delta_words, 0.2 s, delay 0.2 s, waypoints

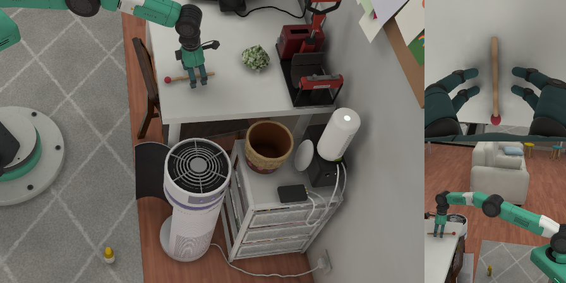R 89 1299 1106, 15 99 3, 31 -2 -95, 55, tips 18 -35 137, 18 36 137, -18 37 137, -18 -37 137. Camera 1982, 10 83 54, 99 -11 0

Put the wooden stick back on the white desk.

R left 12 up 40 away 1 tipnear 2 cw 1 tipright 10 open 5t500497502i500503502m500502502r500499502
